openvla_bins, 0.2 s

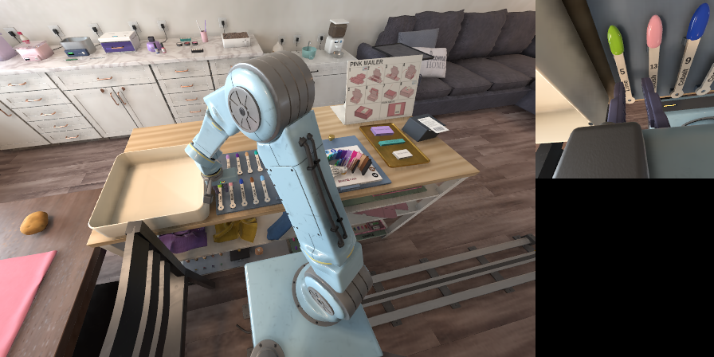R -180 43 673, 1 63 78, 97 -18 14, 22. Camera 608, 0 -62 -78

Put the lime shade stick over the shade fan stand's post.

122 131 128 128 130 130 77
